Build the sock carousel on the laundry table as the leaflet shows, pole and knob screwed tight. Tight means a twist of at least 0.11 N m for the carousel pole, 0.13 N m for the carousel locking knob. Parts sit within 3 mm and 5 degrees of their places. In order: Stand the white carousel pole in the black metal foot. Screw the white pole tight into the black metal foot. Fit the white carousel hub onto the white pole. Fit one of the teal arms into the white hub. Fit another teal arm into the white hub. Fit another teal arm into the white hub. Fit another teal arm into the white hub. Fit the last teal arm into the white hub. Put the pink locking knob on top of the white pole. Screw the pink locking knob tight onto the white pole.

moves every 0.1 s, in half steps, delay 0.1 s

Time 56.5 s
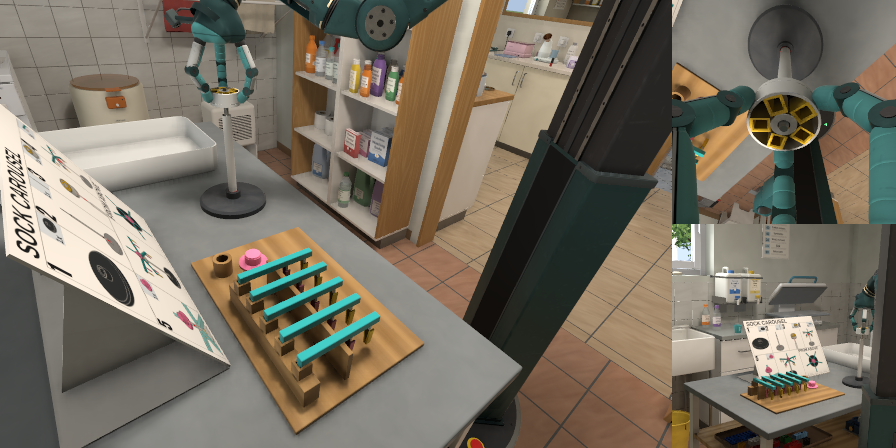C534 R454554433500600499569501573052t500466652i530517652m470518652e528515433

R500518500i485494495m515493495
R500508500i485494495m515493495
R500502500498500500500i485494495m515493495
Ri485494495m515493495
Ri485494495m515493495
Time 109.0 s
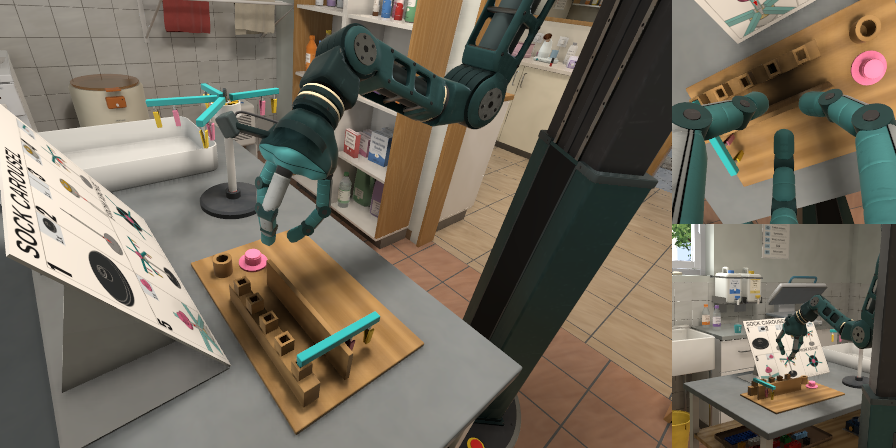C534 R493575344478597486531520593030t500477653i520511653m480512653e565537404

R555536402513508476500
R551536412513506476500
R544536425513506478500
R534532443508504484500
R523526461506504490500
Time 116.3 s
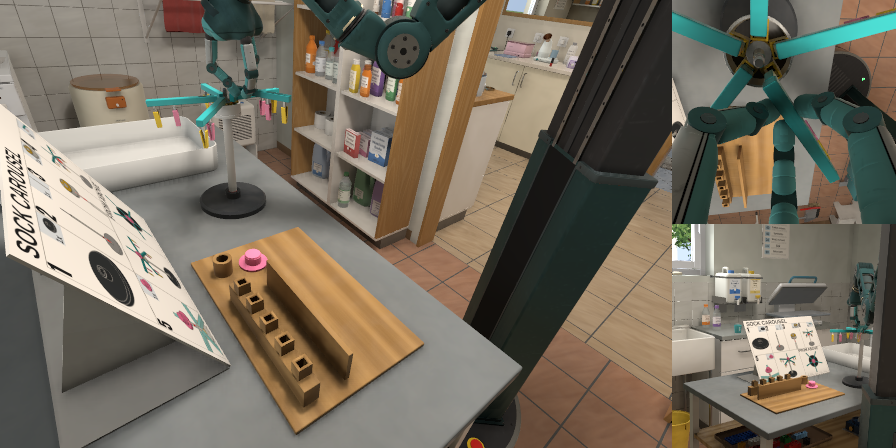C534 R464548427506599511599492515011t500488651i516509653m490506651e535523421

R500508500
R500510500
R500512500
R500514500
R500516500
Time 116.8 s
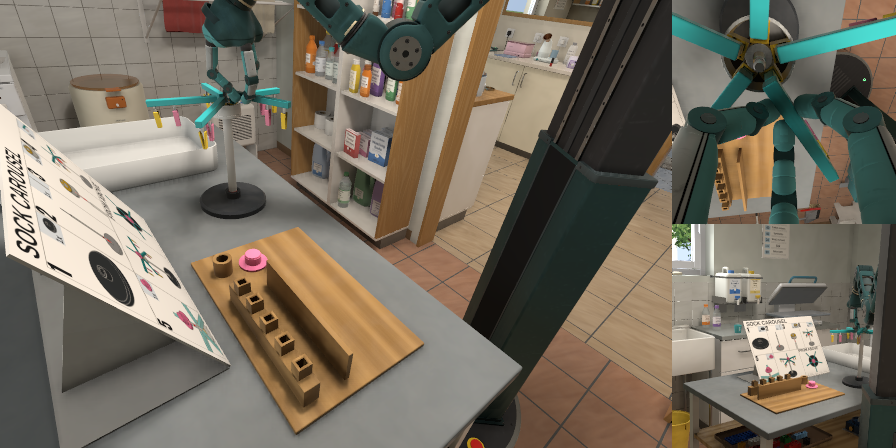C534 R464551427506599511599492515011t500488651i516509654m490506651e536524421

R500514500
R500510500
R502508500502500506500
R502504500504500512500
hold
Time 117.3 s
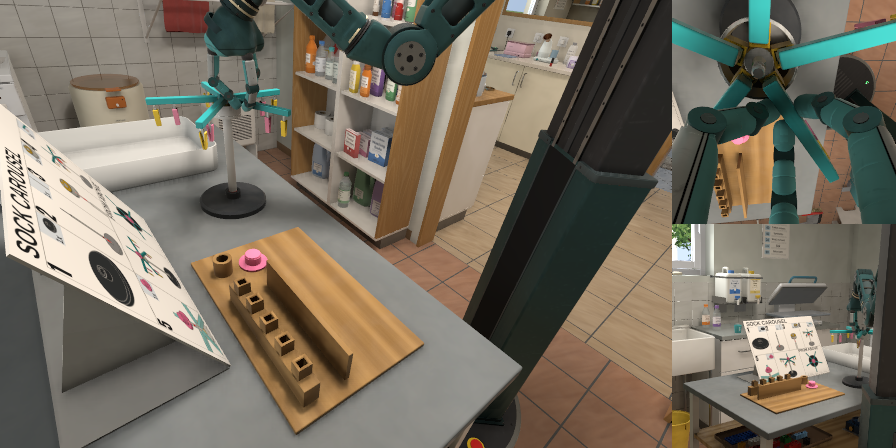C534 R464554427502599512599496515011t500488651i516509654m490506651e539526421

R500500500
hold
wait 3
Rt500504498
Rt500501499i492496496m503498498
Rt500494500i499499498m496502500
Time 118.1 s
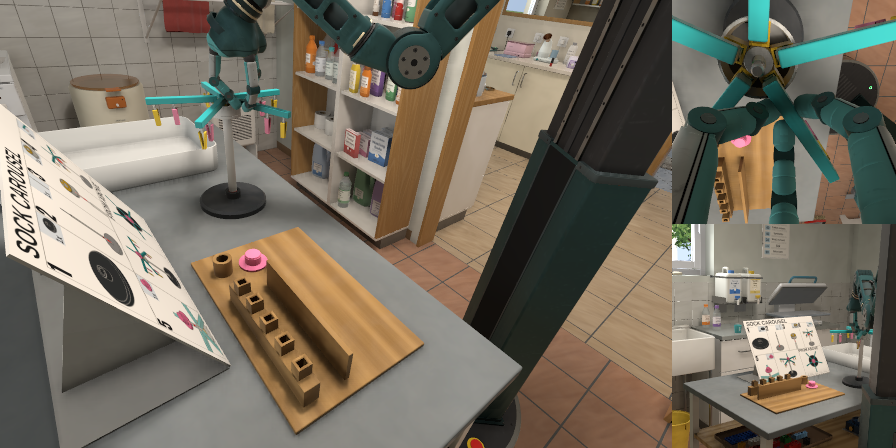C534 R464554427501599513599497515012t500488651i516509654m490506651e540527421

Rt500490501i503502499m491505501
Rt500490501i504502499m491505501
Rt500491502m492505502
Rt500493502m496502501
Rt500494502m499500500
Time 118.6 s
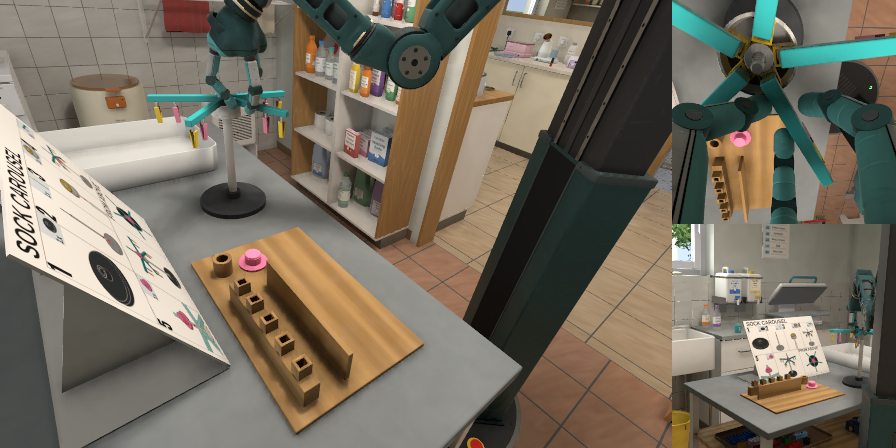C534 R465554426501599513599497515028t500479651i520511652m480512653e540527421

Rt500494502
Rt500494502
R498500502
R498496502t500494502
R498490502t500494502
R498480502502500502500
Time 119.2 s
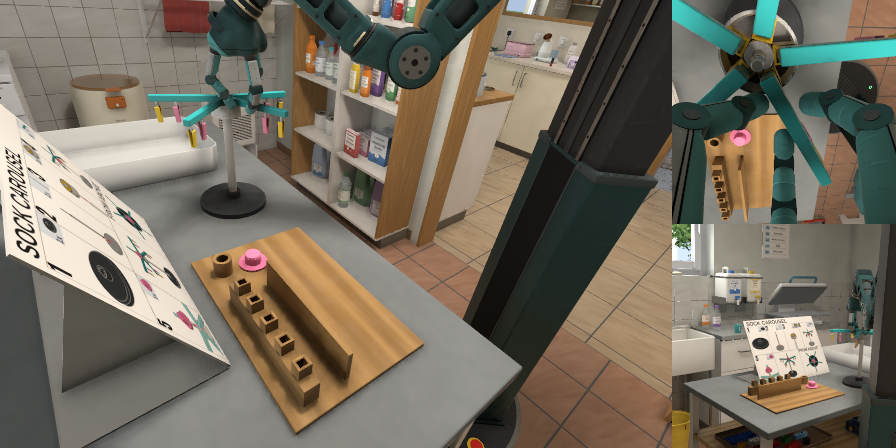C534 R465553426501599512599497515030t500476653i520511652m480512652e539527421

R498470502
R502468494498496506500t500502500
R504470484496490510500t500504499
R507480476496484516500t500504499
R507490466495478522500t500499499i503502500m497502500
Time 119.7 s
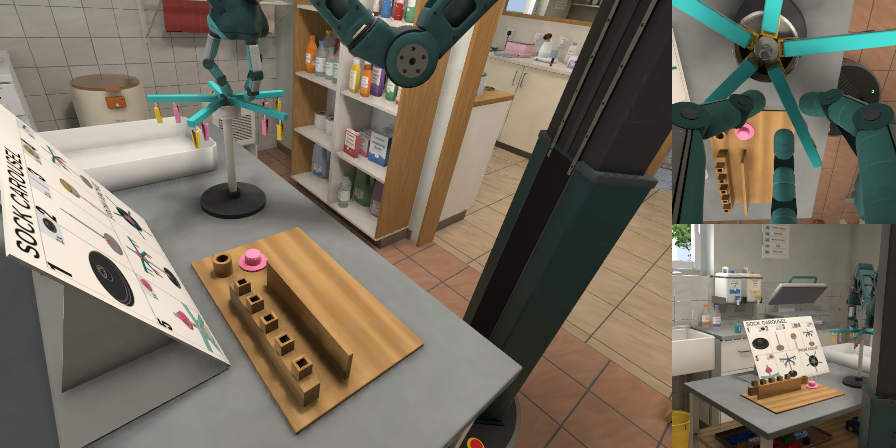C534 R465546424494599511598503520030t500475653i520511652m480511652e540527420

R511504460493472524500t500493499i507504500m493504500
R511514454493468526500i507504500m493504500
R512524448495466524500t500495500
R514530442497462520500
R516538436500460514500
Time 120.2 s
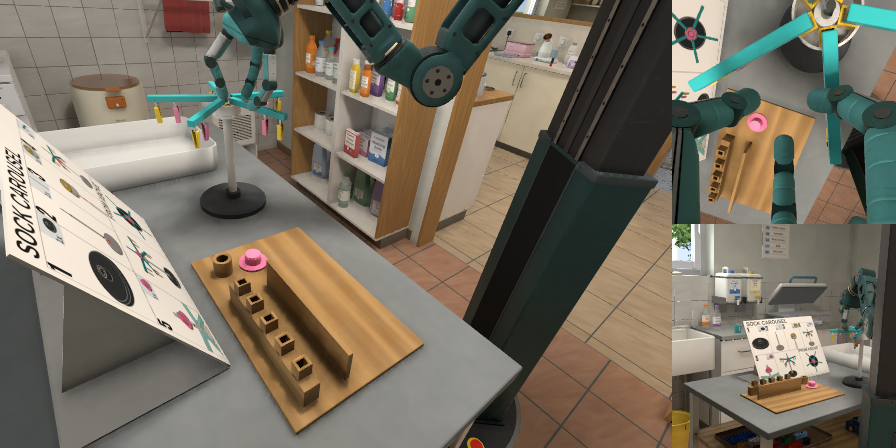C534 R467549411470595501585526546045t500469652i527515652m473515652e555535419

R514546434502458508500
R514556432506458502500
R516564432508460496500
R514572436508462488500
R514580442511464482500
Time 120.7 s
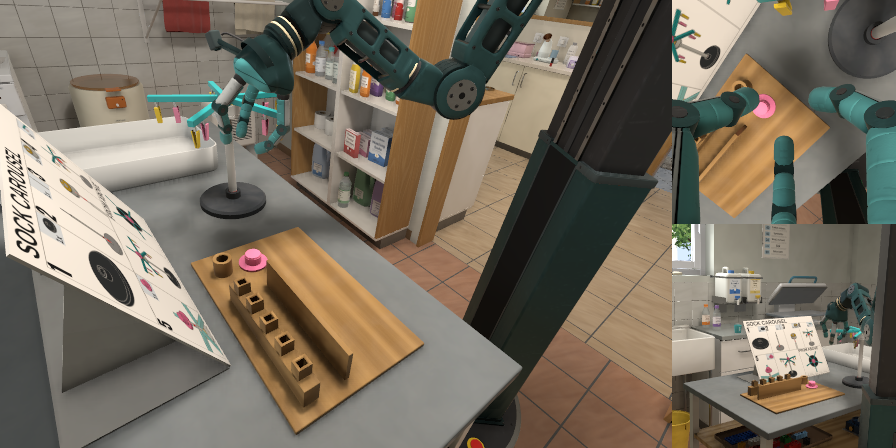C534 R471564393469595494560525576046t500469652i527516652m473516652e560537416

R512588448511466478500
R509594452511470474500
R509592460509476474500
R507584466509480478500
R507568476506484484500
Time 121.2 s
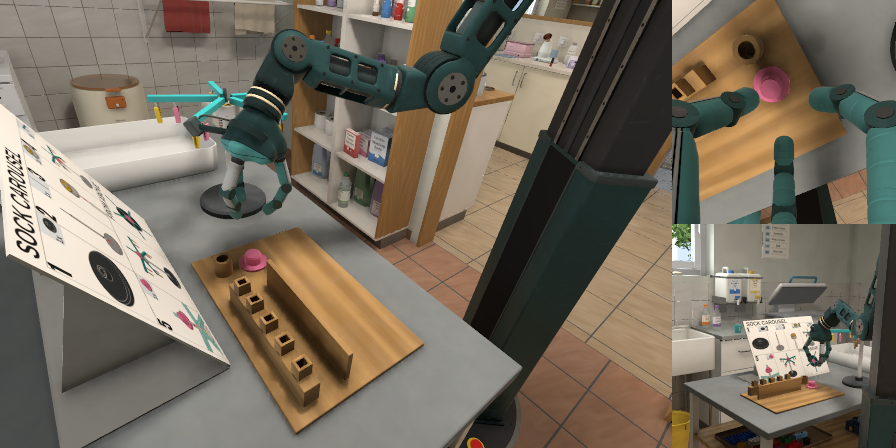C534 R475589380492600498539505592046t500469652i527516652m473516652e549532411

R504550484504488488500
R504530492
R502516498
hold
hold
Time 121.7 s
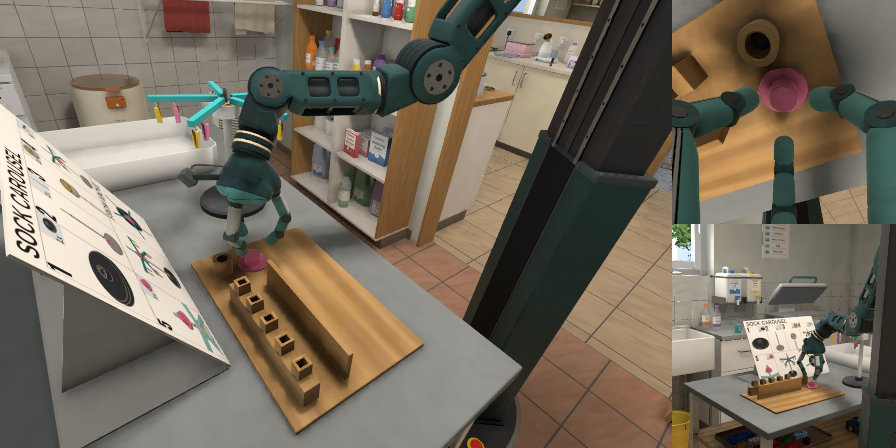C534 R476599377499600501533500594046t500469652i527516652m473516652e545530409

R500500500
hold
hold
R500504500
R500510500500500498500t500502500i498499500m502499500
R498518498i497499499m502499499
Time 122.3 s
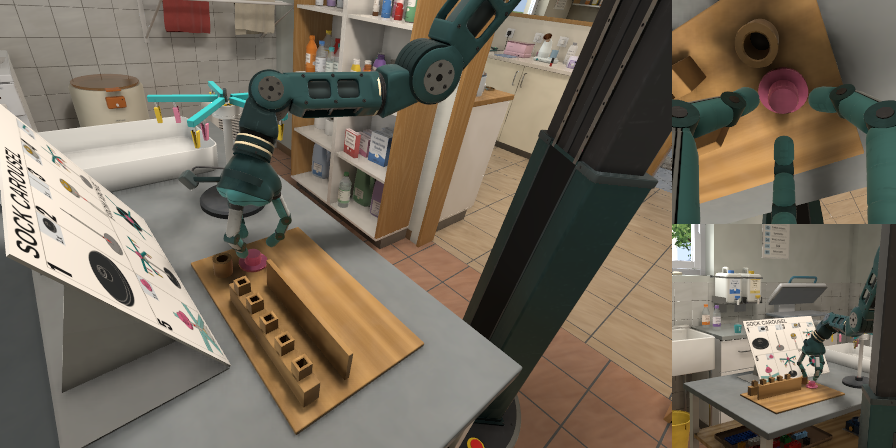C534 R476600377500600500533500594046t500469652i527516652m473516652e545529409

R498524498t500505499i493496498m507496498
R498526498t500499500i500500501m500500501
R500524500t500503499i497498499m503498499
R500518500t500501501i500500501m500500501
R500510500t500503501i496498501m503498501
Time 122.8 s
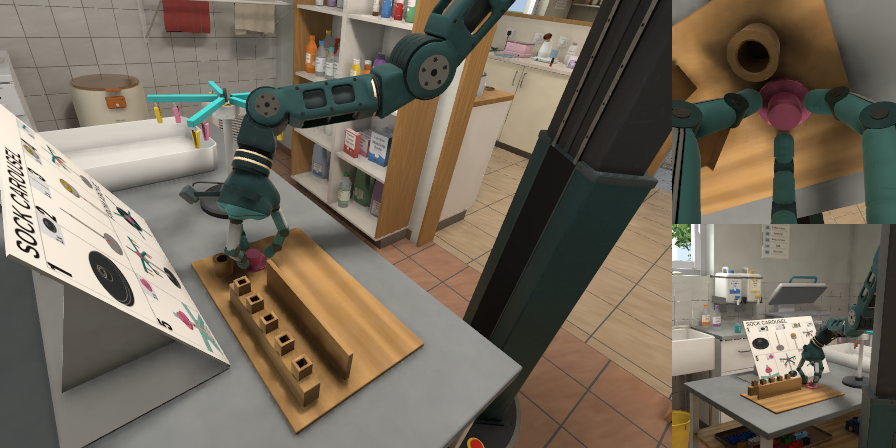C534 R476606376500600501533499594038t500472652i523513652m477513652e542528408

R500504500t500503501
Rt500505500i496498500m504498500
Rt500506500i495497500m505497500
Rt500506500i495497500m505497500
Rt500505500i498499500m502499500
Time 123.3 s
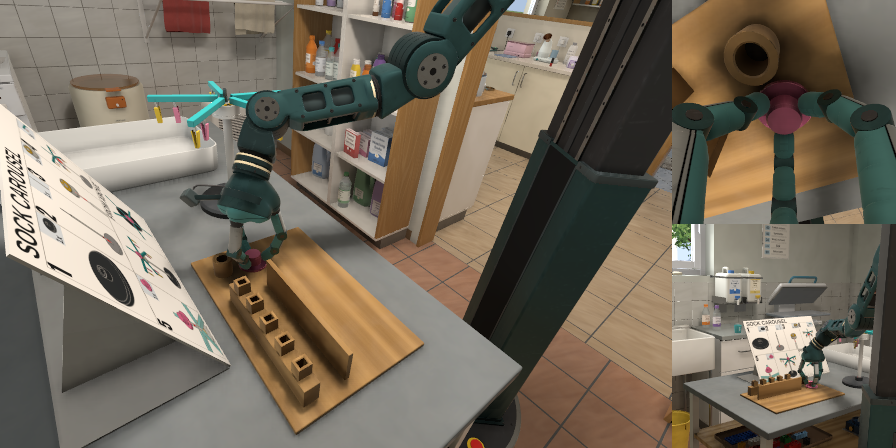C534 R475607376500600500533500594026t500479653i518511654m481511653e542527408

Rt500503499i496498498m504498498
Rt500505497i491495496m508495496
Rt500508495i487493493m513493493
Rt500509496m512493494
R500494500
R500486500
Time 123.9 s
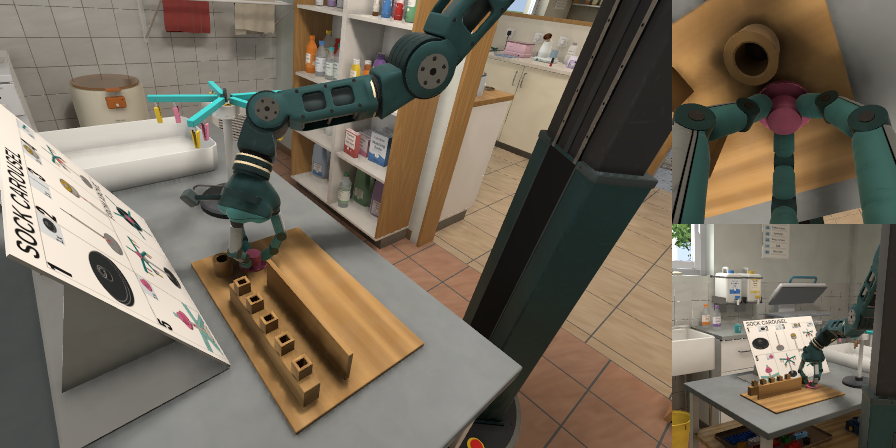C534 R476606376500600500533500594024t500480652i517510652m482510652e542528408

R498472502498498502500
R498456508498498504500
R496436514498498508500
R491420522498498512500
R489408528498496514500
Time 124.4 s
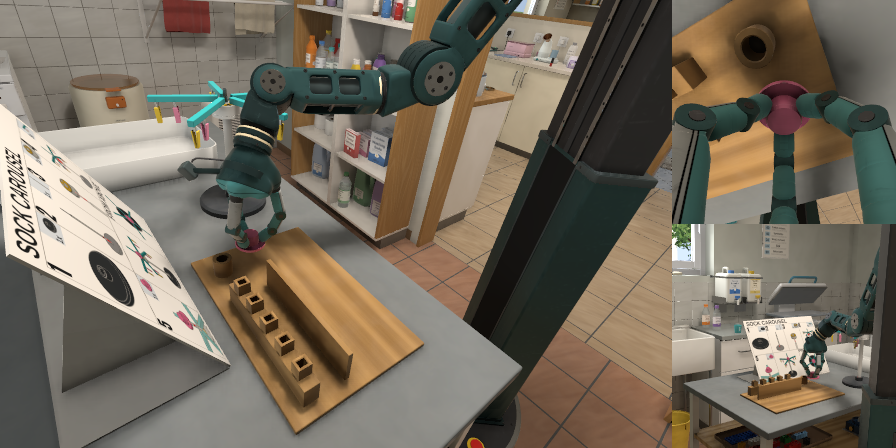C534 R474592379494600498531504595024t500480652i517510652m482510652e548531411

R487400532497496518500
R485396536497496522500
R485398538497496522500
R483400541497494520500
R481406545497494518500
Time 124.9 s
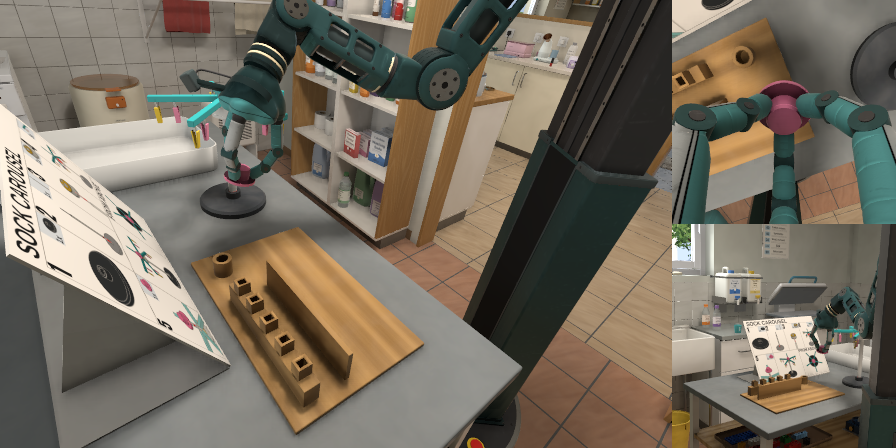C534 R470564389474597495525512596024t500480652i517510652m482510652e550533416

R476416555502494516500
R472428567506492512500
R470442579508490506500
R467456585508490500500
R465468587508490490500
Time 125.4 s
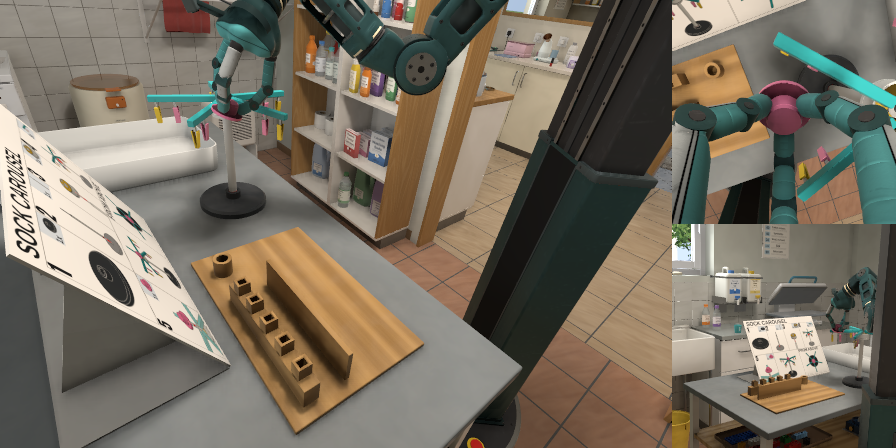C534 R462545408466594496516510598024t500480652i517510652m482510652e541527424

R467476585509490480500
R470484577507492472500
R472492569505492466500
R478498555503494468500
R485500540503496474500
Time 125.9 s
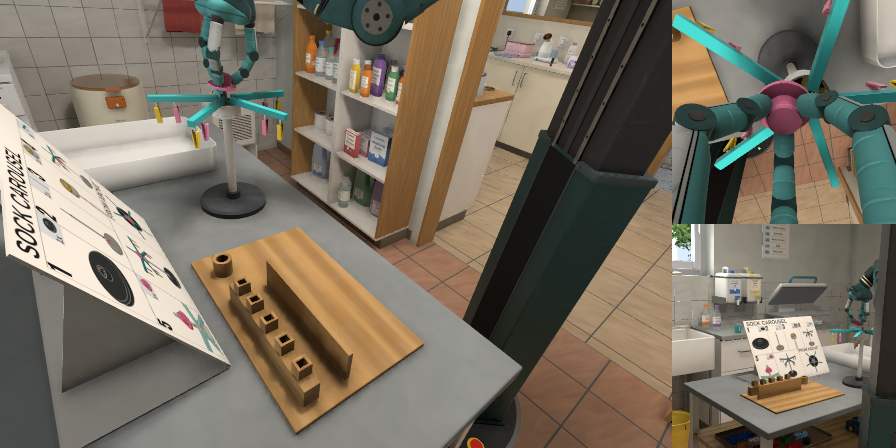C534 R455542429491600499509502600024t500480652i517510652m482510652e522508434

R493502524503496482500
R498502512502498490500
R500502506
R500500500500500500500
hold
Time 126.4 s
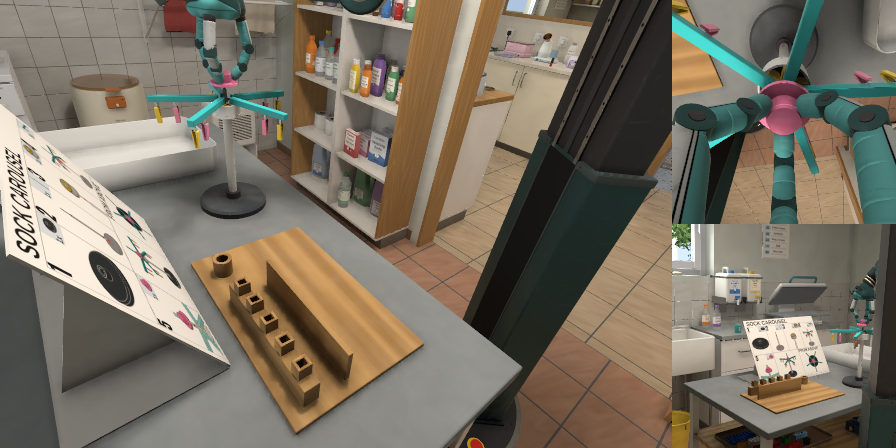C534 R454542433500600500508500600024t500480652i517510652m482510652e517501436

hold
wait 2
R500502500
R500506502
R500510502
R500510502500500502500
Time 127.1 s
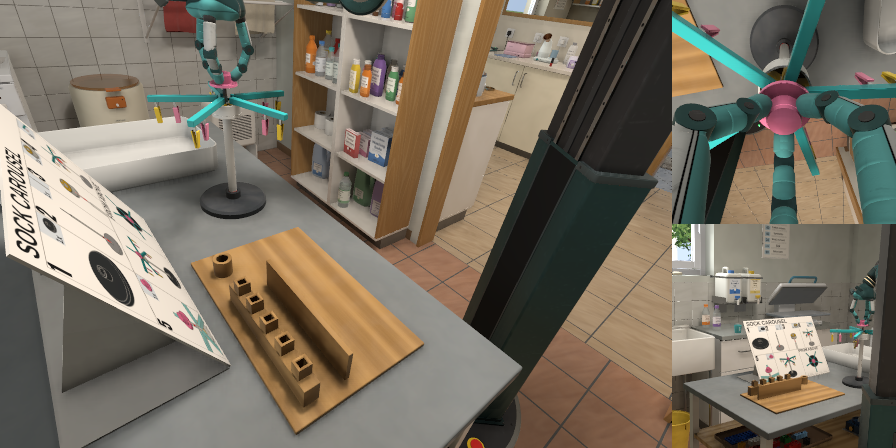C534 R454543433500600500508500600024t500480652i517510652m482510652e517502436

R500508500
R500508500
R500508500
R500508500
R500508500
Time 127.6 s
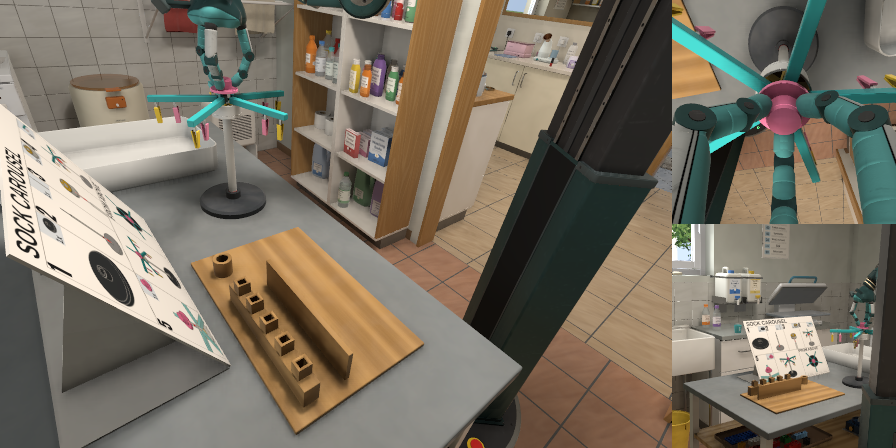C534 R454546433499600500508500600024t500480652i517510652m482510652e518503436

R500506500
R500504500
R500504500
hold
R500506500
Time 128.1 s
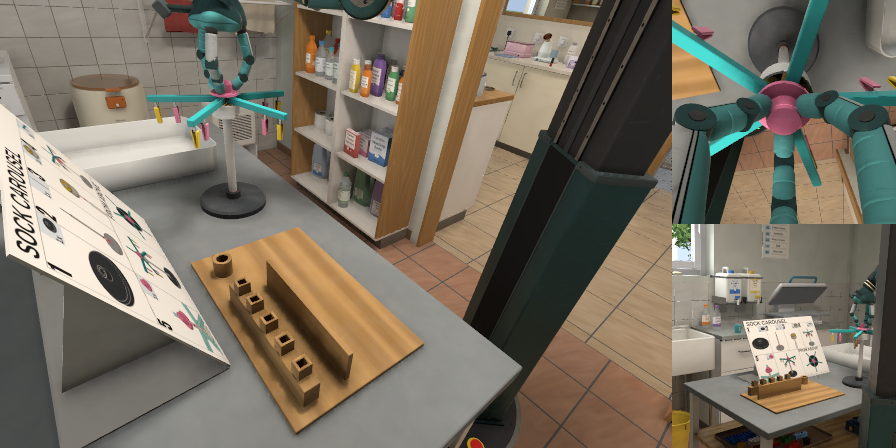C534 R454547433499600500508500600024t500480652i517510652m482510652e518503436

R498508500
R498500500i489494495
hold
hold
hold
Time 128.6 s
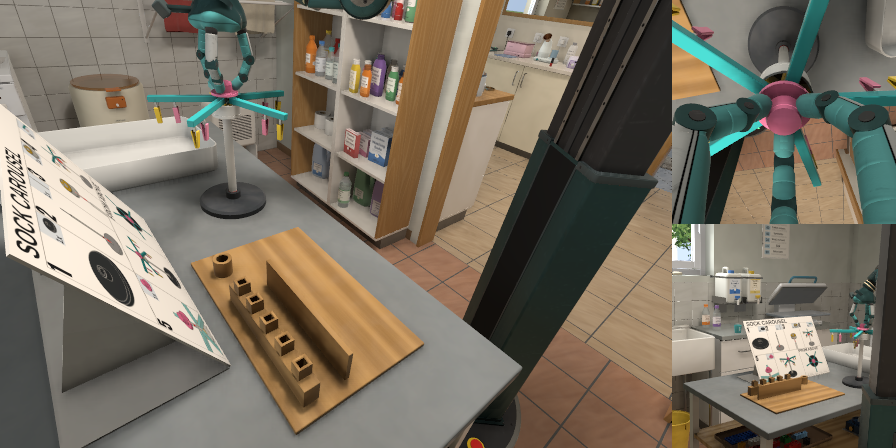C534 R454547433500600500508500600024t500480652i517510652m482510652e518503436

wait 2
R500502502500540498500
R502500502500578498500
R502500502500592500500
R500502500500594500500
R502502500500594500500
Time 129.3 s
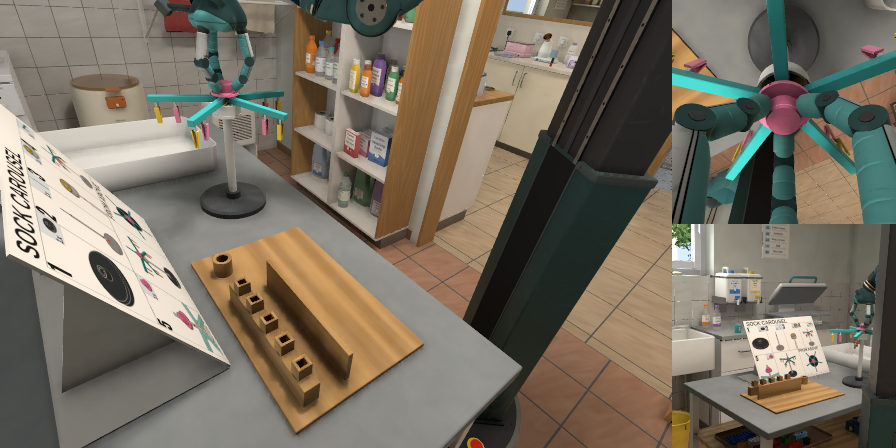C534 R454547433501600500559500581024t500480652i517510652m482510652e525513433

R502500500500592500500
R500502500500592500500
R500502500500586500500t500507497i491495496m509495496
R502500500502554500500t500502499i497498499m503498499
Rt500499500i501500500m499500500
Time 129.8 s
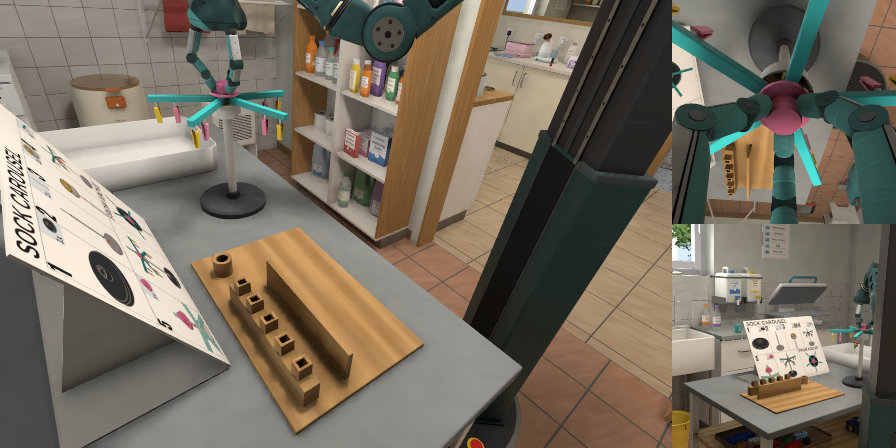C534 R454547433500600499599500511024t500480652i517510652m482510652e530519427

Rt500499500i501501500
R500502500500490500500t500498500i502501500m499501500
R500500500500456500500t500498500i502501500m498501500
R500500500500418498500t500494500i505503500m495503500
R500498500498402500500
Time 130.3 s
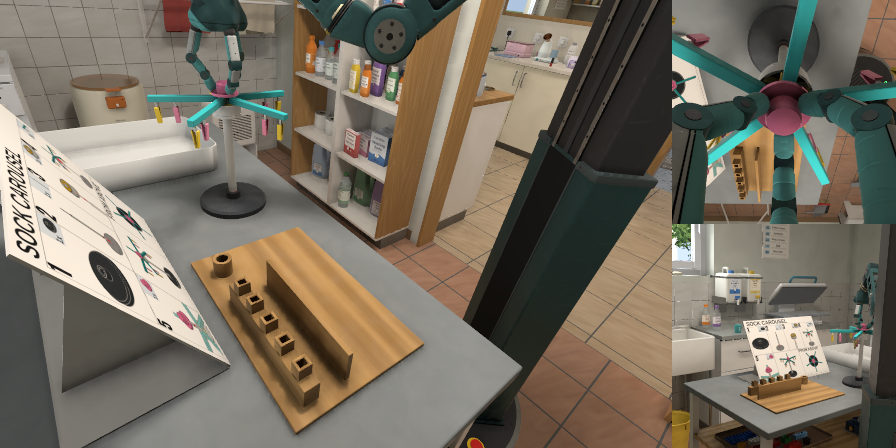C534 R454547433500600500595499530030t500477653i520512653m479512653e529517430

R500498502498400500500
R498498502500400500500
R498498500498400500500t500504500i497498500m503498500
R500500500498400500500t500506500i495497500m505497500
R500498500498406502500
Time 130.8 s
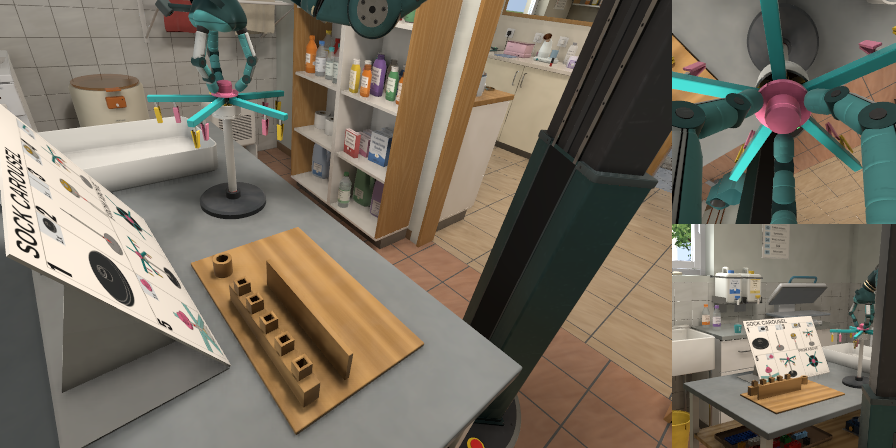C534 R454547433501600500530500595036t500474653i523513653m477513653e520505436

R498498500500442502500t500506500i495497500m505497500
R498498500500486500500t500506500i495497500m505497500
R500500500500540498500t500501500i495497500m505497500
R500500502500582500500t500503498i496497498m504498498
R502502500500598500500t500507496i492495495m509495495
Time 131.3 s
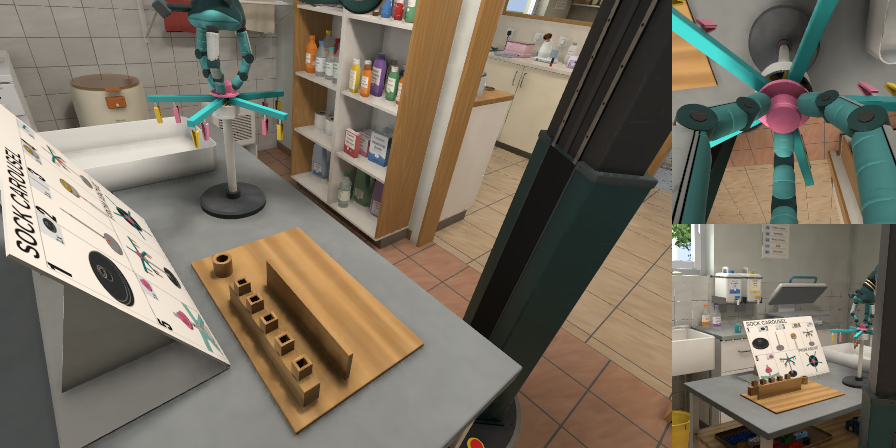C534 R454547433501600500516500599026t500478654i518510654m481511654e520506436

R502502500500602500500t500512495i488493493m512493493
R500500500502602500500
R500500500502602500500t500510496
R500500500500602500500
R500500500500596500500t500507497i491495496m509495496
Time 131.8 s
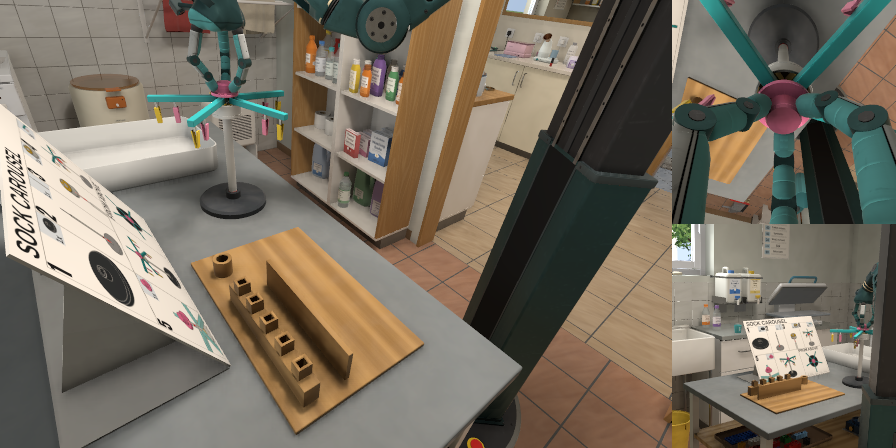C534 R454547433501600500590499543024t500480652i517510653m482510652e529517429

R500500500500558502500t500503499i497498499m503498499
Rt500499500i501500500m499500500
Rt500499500i501501500m499501500
R500500500502492498500t500498500i501501500m499501500
R500500500502456498500t500498500i502501500m498501500
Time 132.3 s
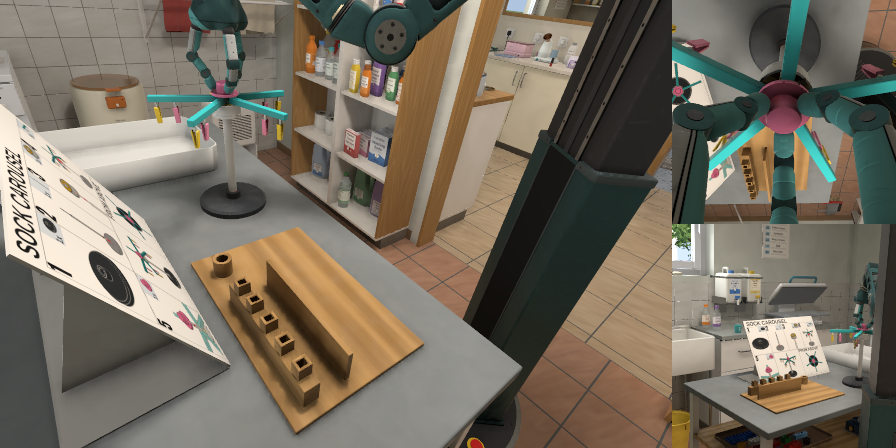C534 R454547433500600500600500509028t500478653i519511653m480511653e530519427

R500500500500418500500t500495500i505503500m495503500
R500500500498402500500t500495500
R500500502498400500500
R500500502498400500500
R498500500500400500500t500504500i496498500m504498500
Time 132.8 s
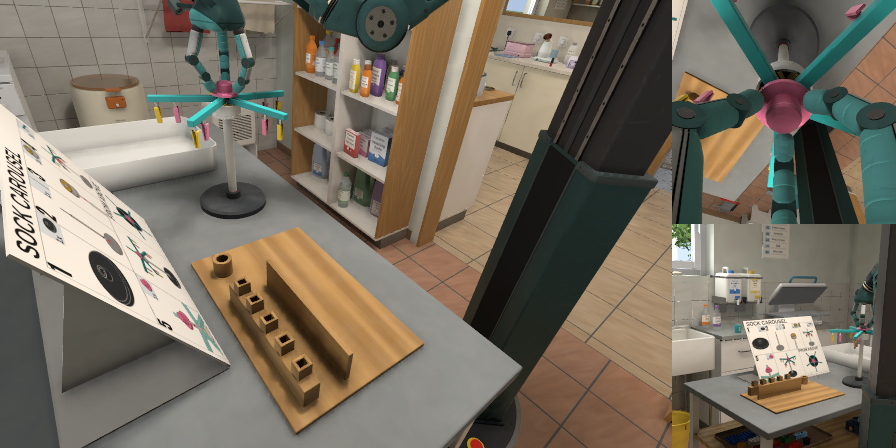C534 R454547433501600500563500578039t500472653i524514653m476514653e524512434

R498500500500400500500t500506500i495497500m505497500
R500498500498408500500t500506500i495497500m505497500
R500498500498442500500t500506499i494497499m506497499
R500500500500486500500t500501499i494497499m506497499
R500500500500538500500t500502499i498499499m502499499
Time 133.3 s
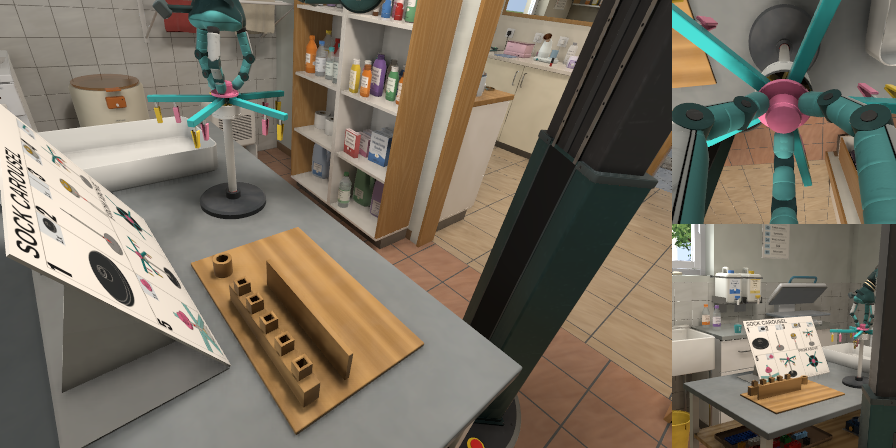C534 R454547433501600500496500600027t500478653i519511653m481511653e517500436

R500500500500582500500t500506498i494497497m505497497
R502500500500600500500t500510497i490494495m510494495
R500500500502602500500t500511496i488493494m512493494
R500500500502602500500i488493494
R502500500500602500500
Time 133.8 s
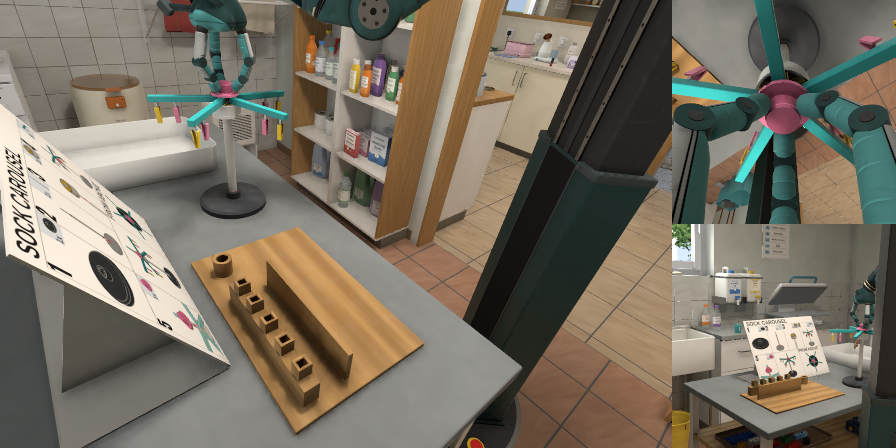C534 R454547433501600500568499574024t500479653i517510652m482510652e527514432

R502500500500602500500m512493494
R500500500502594500500t500507497i491495496m509495496
R500498500502558502500t500502499i497498499m503498499
Rt500499500i501500500m499500500
R500500500t500499500i501501500m499501500
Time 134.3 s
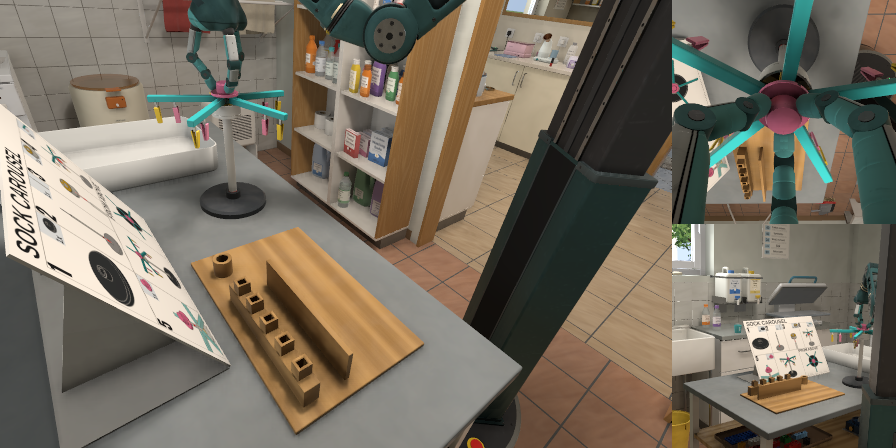C534 R454547433500600500600500508026t500478653i518510653m481511653e530519427

R500500500500492498500t500498500i501501500m498501500
R500500500500456498500t500498500i502501500m498501500
R500500500500418500500t500495500i505503500m496503500
R500500500498402500500t500495500
R500500500498400500500
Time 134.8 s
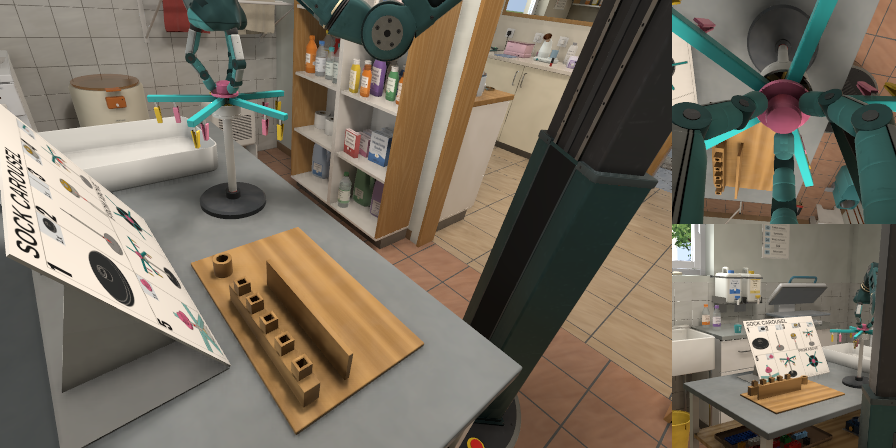C534 R454547433500600500588499548035t500474653i522513653m478513653e528516431

R500500502498400500500
R500500502500400500500t500504500i496498500m503498500
R498500500500400500500t500506500i495497500m505497500
R498500498498406500500t500506500i495497500
R498498500498442500500t500506500i494497500m505497500
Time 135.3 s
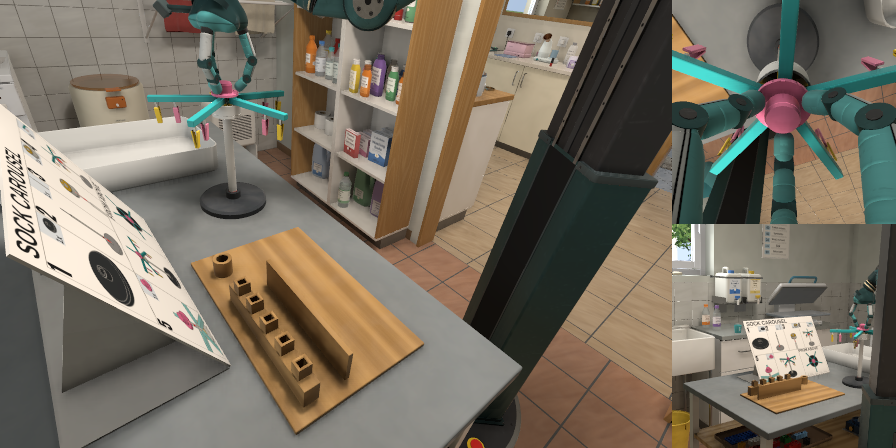C534 R454547433501600500512500599031t500476653i520512653m479512653e518502436

R500498500500480500500t500506500i494497500m505497500
Rt500502499i498499499m502499499
Rt500505497i493496496m506496496
R500500500500508500500t500509495i489494493m511494494
R500500500500544500500t500511495i486492493m513493494
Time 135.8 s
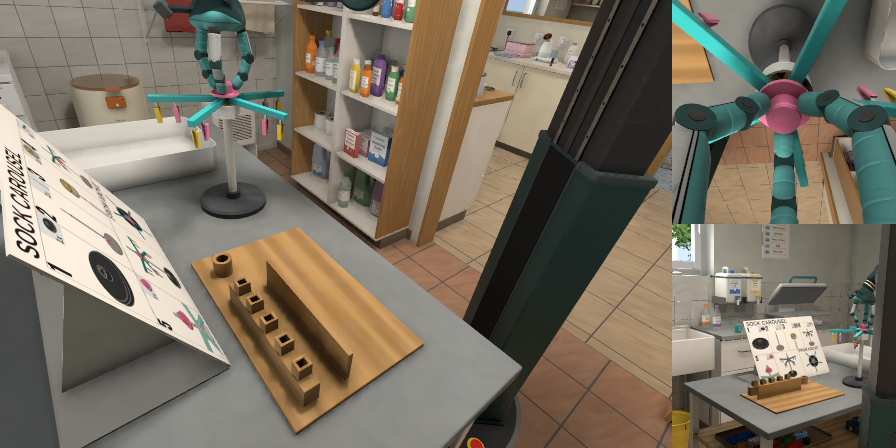C534 R454547433501600500495500600026t500479653i518510653m482511653e517501436

R500498502500582500500
R500498500500598500500i488493494
R500498500502600502500
R500498500502600502500
R500498500500602500500
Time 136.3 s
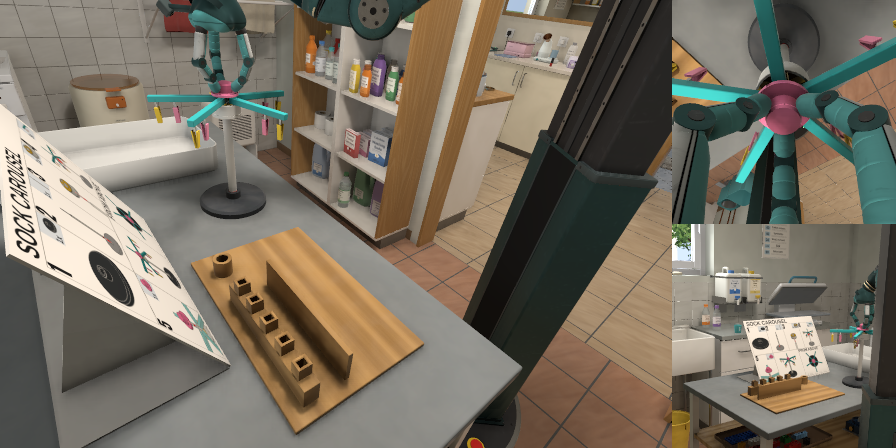C534 R454547433501600500568499573024t500479652i517510653m482510652e527515432

R500498500500602500500
R500498498500594500500t500507497i491495496m509495496
R500498498500558502500t500502499i497498499m503498499
Rt500499500i501500500m499500500
Rt500499500m499501500
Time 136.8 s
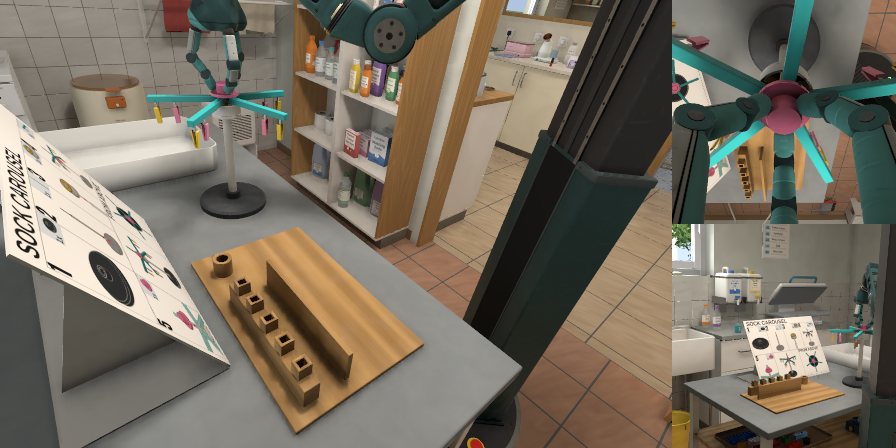C534 R454547433500600499600500508026t500479653i518511653m481511653e530519427

R500500500500492498500t500498500i501501500m498501500
R500500500500456498500t500498500i501501500
R500500500500418500500t500495500i505503499m496502500
R502502502500402500500t500495500
R502500502500400500500
